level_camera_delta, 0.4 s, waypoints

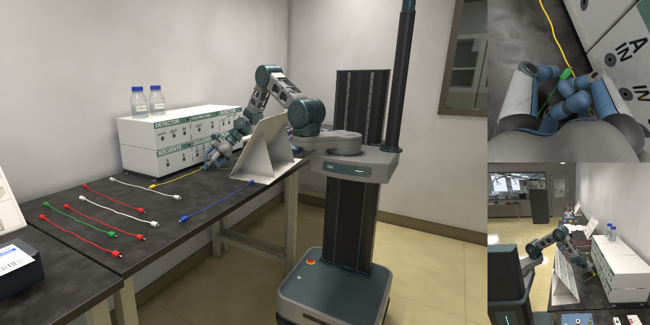R -185 443 1419, -67 72 -19, 0 26 97, 3, tips 0 -34 158, 6 0 149, 0 -12 139, 23 0 98. Base. Camera 1250, -1 29 96, 100 2 0

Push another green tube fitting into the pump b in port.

R500500500500500500497t500524498i486500489m500507506r500500500 B500500500
